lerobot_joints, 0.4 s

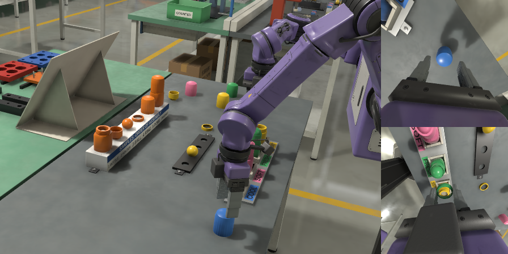R joints 97 29 91 112 -46 -112 35, 405 -34 157, 0 -1 -100, 99 -10 0, 40. L joints 157 23 -15 120 -16 -40 37, 408 387 81, 0 0 -100, -48 88 0, 66. Torso joints 704. Base. Camera 318 1276 682, 19 -88 -42, -96 -25 9
{"right_j1.pos": 97.3, "right_j2.pos": 28.9, "right_j3.pos": 90.5, "right_j4.pos": 111.7, "right_j5.pos": -45.7, "right_j6.pos": -112.2, "right_j7.pos": 35.4, "right_grip.pos": 42, "left_j1.pos": 157.3, "left_j2.pos": 22.9, "left_j3.pos": -15.3, "left_j4.pos": 119.6, "left_j5.pos": -15.8, "left_j6.pos": -39.9, "left_j7.pos": 37.1, "left_grip.pos": 71, "t1.pos": 703.5, "forward.pos": 0.0, "left.pos": 0.0, "turn_left.pos": 0.0}

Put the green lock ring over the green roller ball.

{"right_j1.pos": 95.9, "right_j2.pos": 22.6, "right_j3.pos": 89.8, "right_j4.pos": 109.0, "right_j5.pos": -48.7, "right_j6.pos": -109.8, "right_j7.pos": 37.7, "right_grip.pos": 34, "left_j1.pos": 157.2, "left_j2.pos": 22.9, "left_j3.pos": -15.3, "left_j4.pos": 119.6, "left_j5.pos": -15.8, "left_j6.pos": -39.8, "left_j7.pos": 37.1, "left_grip.pos": 71, "t1.pos": 704.3, "forward.pos": -0.1, "left.pos": 0.0, "turn_left.pos": 0.0}
